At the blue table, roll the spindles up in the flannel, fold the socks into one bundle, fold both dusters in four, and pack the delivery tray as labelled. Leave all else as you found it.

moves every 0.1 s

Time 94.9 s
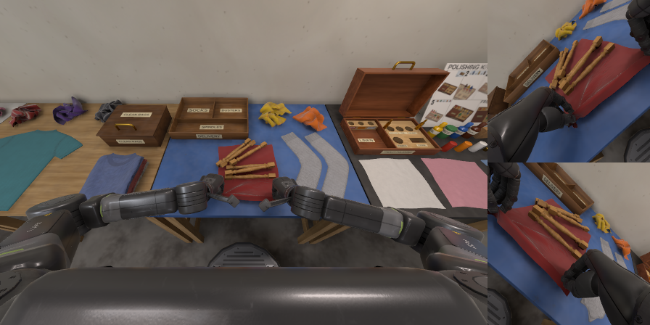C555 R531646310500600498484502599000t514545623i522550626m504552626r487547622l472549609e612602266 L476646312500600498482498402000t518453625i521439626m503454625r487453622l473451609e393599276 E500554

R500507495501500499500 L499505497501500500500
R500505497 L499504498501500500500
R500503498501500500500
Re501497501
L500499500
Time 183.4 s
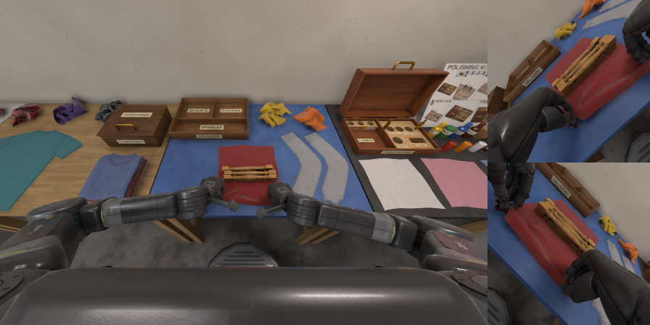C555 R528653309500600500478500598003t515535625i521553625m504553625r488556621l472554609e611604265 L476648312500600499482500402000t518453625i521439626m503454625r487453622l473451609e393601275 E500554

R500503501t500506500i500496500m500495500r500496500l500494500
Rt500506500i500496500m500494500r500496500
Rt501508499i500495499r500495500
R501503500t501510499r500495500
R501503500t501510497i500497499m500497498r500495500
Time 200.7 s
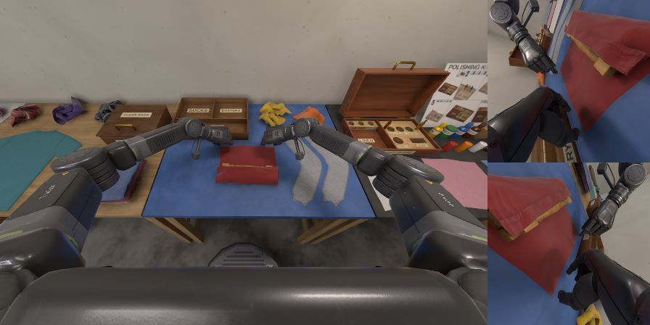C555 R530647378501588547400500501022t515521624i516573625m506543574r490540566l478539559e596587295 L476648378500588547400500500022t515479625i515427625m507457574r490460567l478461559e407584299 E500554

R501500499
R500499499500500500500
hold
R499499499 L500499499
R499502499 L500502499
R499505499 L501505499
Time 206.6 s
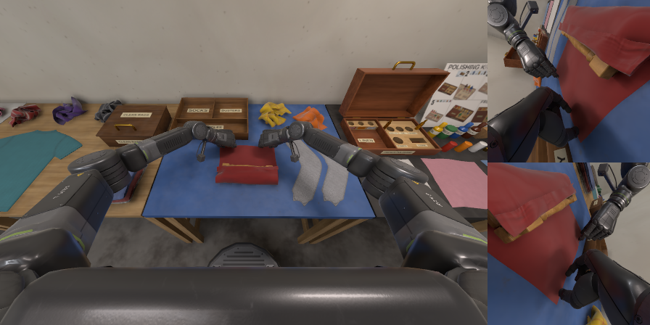C555 R527653379501589546400500501019t515523625i516571626m506543574r490540563l479539557e592590296 L480653379500588547400500500022t515479624i515427626m506456570r490460563l479460557e412587300 E500554

R501494496499500499500i498515498r500500502 L498494497499501500500t500505500i500488499m500500502r500500502l500500502
R502493496498499500500i500503499r500500502l500500502 L498493496i500499500m500500504r500500502
R503495497i500497501 L498494496499500499500t500498500i500504500r500500502
R503497497498500501500i501494501r500500501 L497496497498500499500l500500501
R503498497498500501500 L497498498498501499500i500503500
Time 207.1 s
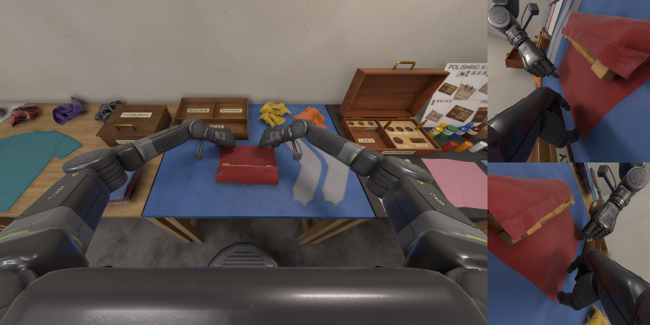C555 R528651377500590543400500500025t515519625i515575625m506543574r490540565l479539559e593589296 L479651378501590544400501501025t515481625i515425626m506457574r490460566l478460559e410586299 E500554

R503499497498499501500i500498500 L497499498498501499500
R503500497498499501500 L497500497498500499500l501500501
R503500498498500501500 L497499498498500499500i500501500
R503500498498500501500 L497500498498501499500
R502501498 L498502498
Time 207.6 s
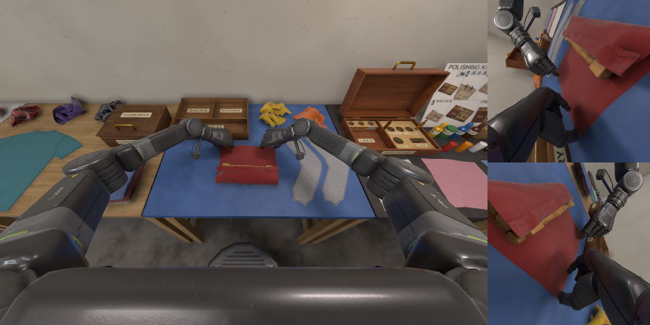C555 R530651376498592540400498499024t515519625i515574625m506543574r490540566l479539559e594589296 L478651377503591541400502503025t515480625i515425626m506457574r490460566l479461560e410587299 E500554

R501503498 L499503498
R501504499 L499504499
R500504499 L499503499
R499503499 L500503499
hold
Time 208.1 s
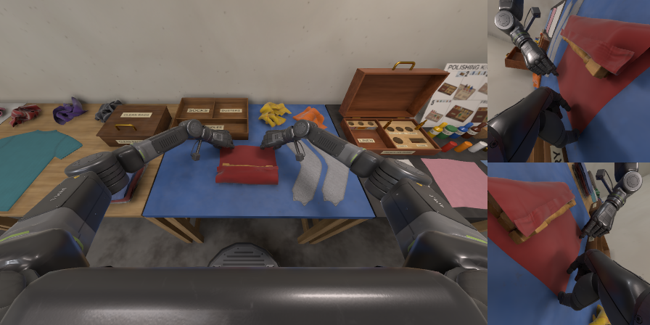C555 R530653377498592540400498499025t514519625i515574625m506543574r490540566l479539559e593590296 L477653377503591541400503503025t514480625i515426626m506457574r490460566l479461560e411588299 E500554

R500503499
hold
Rt502501499
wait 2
Rt502501500 Lt502500500
L500503499
Rt501503500i500496499m500500499 L500502499
R499503499t502507500i501492499m500500497r500501498l500500498
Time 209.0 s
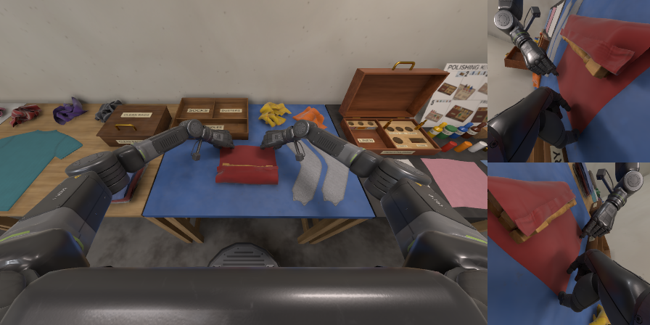C555 R530653377498592540400498499024t514519624i515574625m506543574r490540566l479539559e593590296 L477653378503591541400502503025t514480624i515426626m506457574r490460566l479461560e411588299 E500554

Rt501500501i500501500m500501500r500500501l501500500
Ri500503501
Rt502499501m500500502l500500501 L500503499
R500503499t503499501
Lt503500500
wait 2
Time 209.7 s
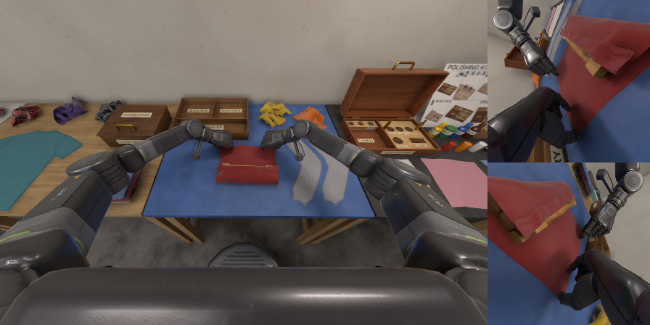C555 R530653377498592540400498499024t514520625i515574626m506543574r491540566l479539559e593590296 L477653378503591541400502503024t514480624i515426626m506457574r490460566l479461560e411588300 E500554

R500502500t504500500 L501501499499500499500
R500500500 L501500499499499499500
R499499500 L501499499499499500500
R499498499t503500500 L502498499
R497498499 L503497498
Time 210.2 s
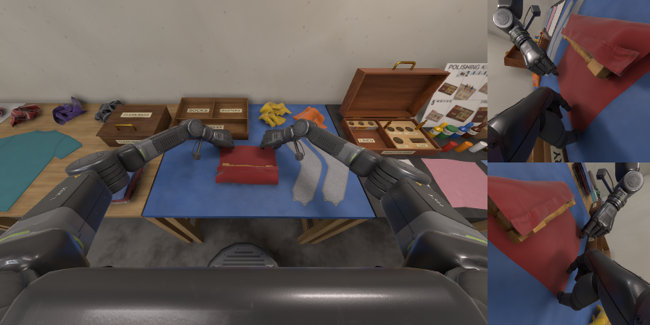C555 R530653377498592540400498499025t516519625i515574626m506543574r491540566l478539559e593590296 L478653377503592540400502502025t516481624i515426626m506457574r490460566l479461560e411587299 E500554

R496498499501501500500 L504497498
R496498499 L503498499500499500500
R497499498t500501500 L504499499t499500500
R497500499t498500500 L503500499t498500500
R497501499 L502501499
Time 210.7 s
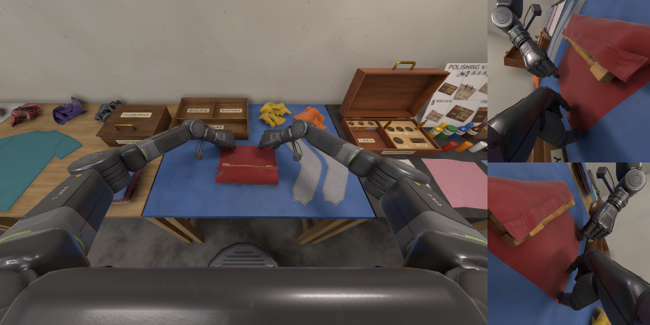C555 R528653377498591541400498500025t516519625i515574626m506543574r491540566l479539559e592590296 L480653377502592540400502501025t516481624i515426626m506457574r490460566l479461560e412587300 E500554

R498502499t498500500 L501502499
R499503499 L501503499
Lt500499500
Rt500502500
hold
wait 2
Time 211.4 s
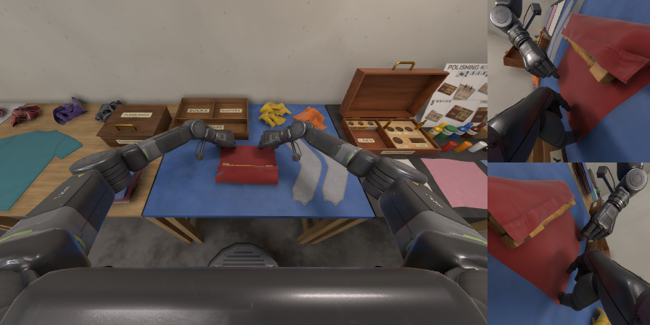C555 R527653377499591541400498500025t514519625i515574626m506543574r491540566l479539559e592590297 L480653378502592540400502501025t514481624i515426626m506457574r490460566l479461560e413588300 E500554

Rt502502500 Lt502498501
Rt502502499
hold
R500503500t503502499
Lt502497500
Ri499500499 Lt502497499
Rt502501501 L499502499
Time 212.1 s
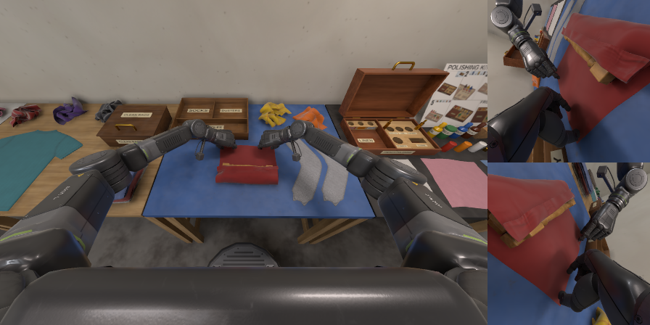C555 R528653377498591541400498500023t514520623i515574625m506543574r491540566l479539559e591591297 L480653378502591540400502501025t515481625i515426626m506457574r490460566l479461560e413588301 E500554

hold
Rt503500501 L500502499
hold
Ri501500501 L501503499
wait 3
Rt503500501 Lt503498500
hold
L500503499500501500500
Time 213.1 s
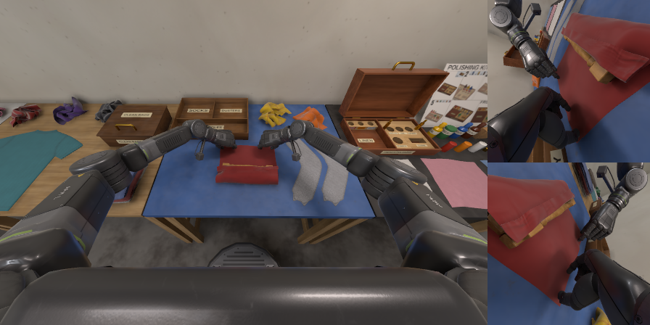C555 R527653377499591541400499500024t515520625i516574626m506543574r491540566l479539559e591590297 L480653378502591540400502501025t515481624i515426626m506457574r490460566l479461560e413588301 E500554

R501503499499500499500 L500503499500500501500
L500503499499500502500
Rt503499500
L500503499
R501504499t503498500i499500500 L500503499500500500500
hold
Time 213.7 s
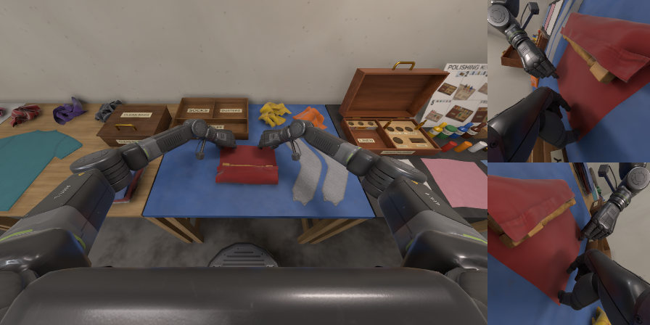C555 R528653377500591540400500500023t515521625i516574626m506543574r491540566l479539559e591590297 L480653378500592540400500501024t516480624i515426625m506457574r490460566l479461560e413587301 E500554

hold
R500504499t501504500i500494500 L500504499t500495500i500505500
Rt500505500
Ri500493500 L501504499i500505500
R499504499t500505500i500493500 Lt500496500i500506500
Rt501505500i501492500 L500504500t500496500i500506500
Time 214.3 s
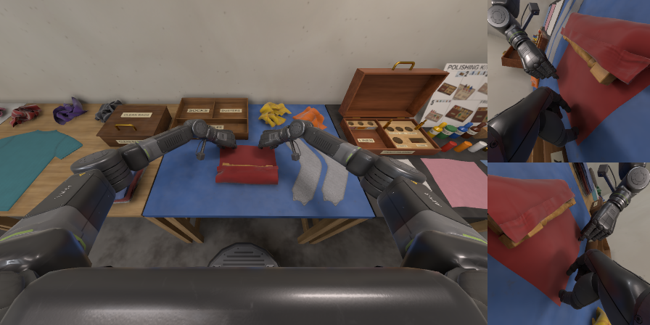C555 R527653378500591540400499500018t514523625i514569626m506543574r491540566l479539559e591590297 L481653378501591540400500501019t515476624i515429626m506457574r490460566l479461560e413587301 E500554

R499504499t501505500i501492499 Li500506500
Rt501505500i501491499 L500504499t501496500i501507500
R500504499t501505500i501491499 Lt501496500i501508499
Rt501506500 L500504499t501496500i501508499
R500505499t501506500i501492500 Lt500496500i501508499
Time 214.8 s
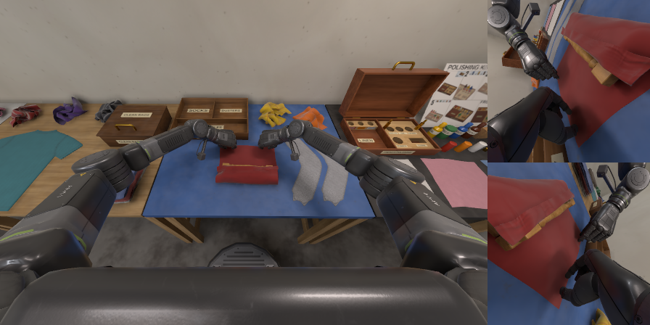C555 R526653378499591541400499500009t514529625i515562626m506543574r491540566l479539559e590590298 L482653378501591541400501501011t515472624i515435626m506457574r490460566l479461560e414587301 E500554

Rt501506500i501492500 L499505499t500496500i501507500
R501504499t501506499i501492499 Lt501495500i501507500
Rt500506500i501491499 L498505499t500496500i501508499
R502505499t500505500 Lt500496500i501509499
Rt500504500 L497505499t500496500i501509499
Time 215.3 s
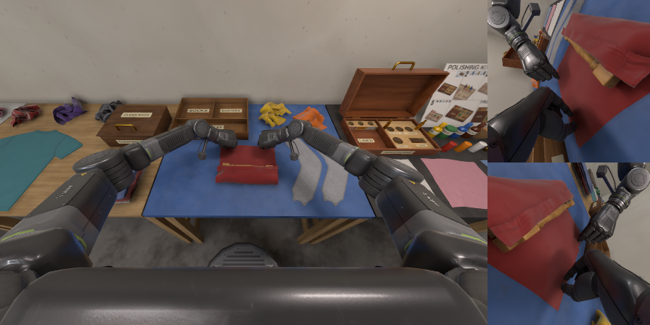C555 R525653378499591541400498500000t515538625i516557627m506543574r491540566l479539559e590590298 L482653378501591541400501501002t515465624i515440627m506457574r490460566l479461560e414588301 E500554

Rt500505500 Lt500495500i501509499
Rt501505498i502490497r500500499 Lt500495500i502511498
Rt501512496i503483494m500500497r500500497l500500498 Lt500495500i502511497
Rt502517492i505476490l501500497 Lt500495500
Rt502518492i505477490m500500497r500500497 Lt500494500
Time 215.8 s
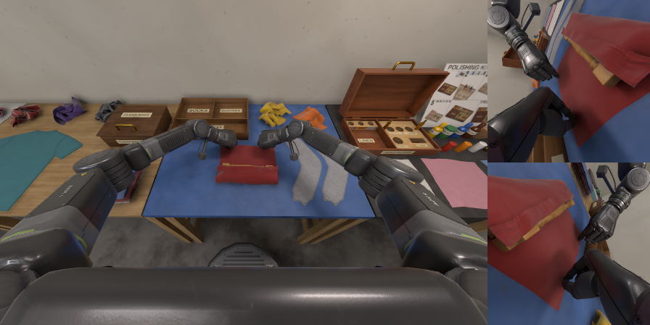C555 R525653378499591541400498500000t515543624i516553626m506543572r491540564l479539558e590590298 L482653378501591541400501501000t515460625i516447626m506457574r490460566l479461560e414588301 E500554

Ri504478490m500500497r500500497l501501497
Rm500500497 Lt500494499
Rt502516493m500500497r500500497l500500498 Lt501491497i501510497m500500499r500500499l500500499
Rt501508497i503486495m500500497r499500497l500500498 L498504499t501494497i501507498
R502504498t500500499i501494498m500500497l500500498 L497503499t501505499i500497500m501500500
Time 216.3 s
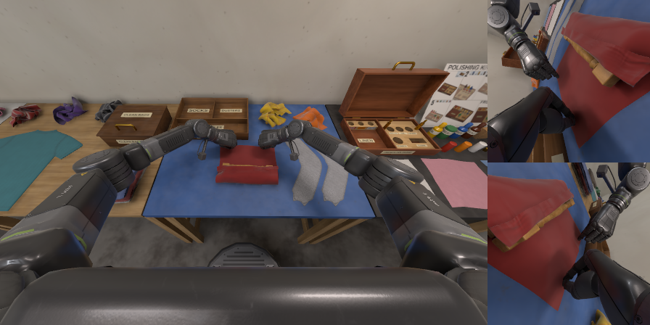C555 R526653378499591541400499500000t515544623i517553626m506543568r491540560l479540554e590590298 L482653378501591541400500501000t514458625i516447626m506457573r490460565l479461559e414587301 E500554

Rt500499499i501495498m500500497r500501498l500501498 L497501499t501517500i499486500m500500501r500500501l500500501
R502503497m500501499r500502499l500501499 L497499499t501515500i498482500r500500501
R503501498m500501501r500502500l500500501 L497497499t500515500i499480499
R502500498r500501501 L498494500i499484497
R502499498m500500502r500500502 L496493501i500495499
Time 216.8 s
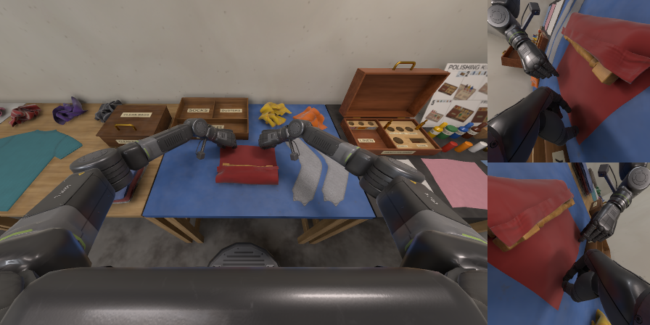C555 R526653377499592540400499500000t515540623i517552625m506544566r490542559l478541554e591590297 L481652377500592540400500501019t515476625i515427625m506457574r490460566l478461560e413587301 E500554

R501497497i500496499 L495495501i500501500
R500496498l501500501 L494498502
R500495499 L493499503i500503501
R500496499 L493499503
R500496498 L493499502
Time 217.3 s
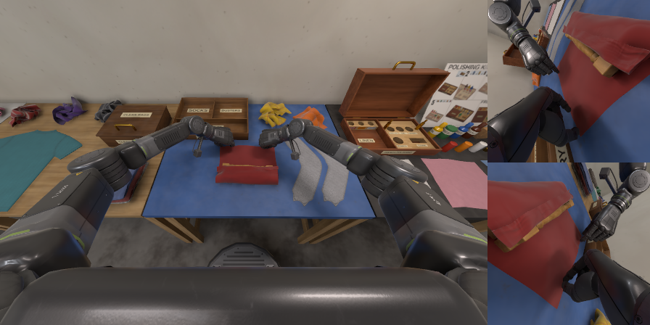C555 R526652377500592540400499500000t515540623i517551626m506544568r490541560l479540555e591589297 L477651379500592540400500501020t515478625i515428626m506457574r490460566l478461560e412586300 E500554

R500496498 L493499502
R500495499 L493500502
R500495499 L495501502
R500496499 L497503501
R500497499 L499503500
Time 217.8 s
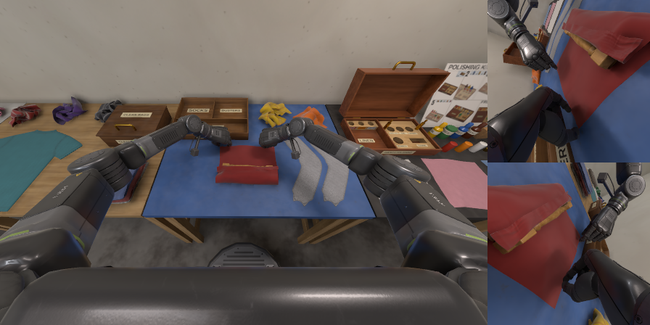C555 R526650376500592540400499500000t515540623i517551626m506544568r490541560l479540555e592589297 L475652381500592540400500501020t515478625i515429626m506457574r490460566l478461560e413587300 E500554

L500502499
R500498499 L500501499
hold
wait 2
L500500499500500501500
L500501499
